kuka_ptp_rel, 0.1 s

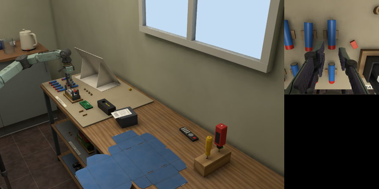R joints -20 101 81 82 -99 -101 -47, 757 -216 63, 0 0 -100, -30 -96 0, 28. Torso joints 563. Base. Camera -481 -1953 980, 69 56 -45, 62 -79 -3

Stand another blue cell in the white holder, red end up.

PTP_REL {A1 -0.22, A2 -0.61, A3 0.23, A4 0.62, A5 0.53, A6 0.40, A7 -0.26}
